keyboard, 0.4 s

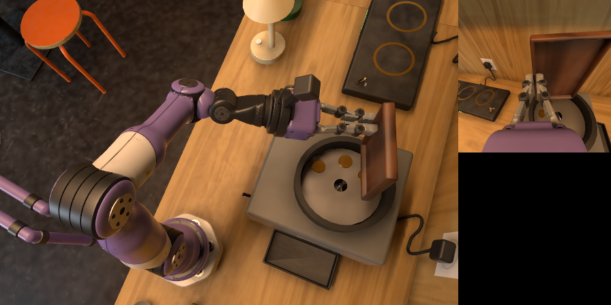R 137 453 180, 97 20 -11, -11 1 -99, 4. Camera 730, -13 94 30, 99 14 0

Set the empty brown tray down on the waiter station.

> a8 r1 w37 k1 q5 j15 x4
